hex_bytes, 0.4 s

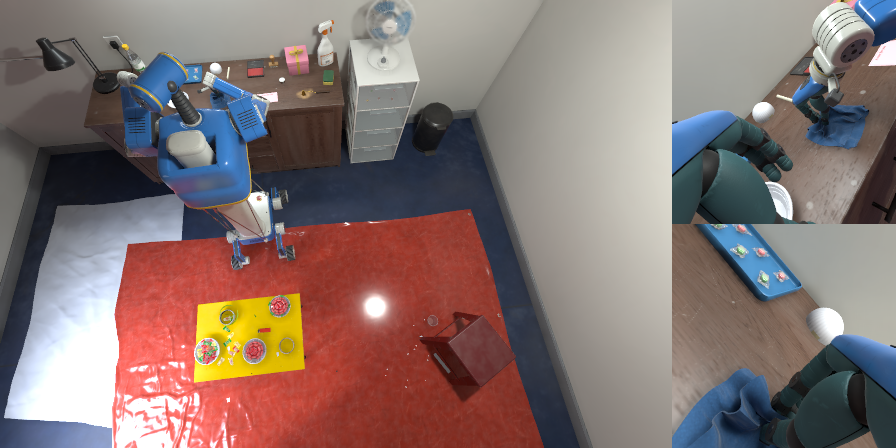R -740 1453 1419, 0 100 1, -30 -1 95, 1, tips 14 34 125, 21 49 125, 3 50 126. L -912 1278 1230, 19 98 -7, -34 0 -94, 52, tips 15 -13 124, 21 -80 125, 4 -80 125. Base. Camera 1821, 0 94 35, 100 0 0

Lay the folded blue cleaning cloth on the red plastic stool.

7FF7B9732800800800FFF800800800800800800800800800800800800800800800751800800800800800800800800800800800800
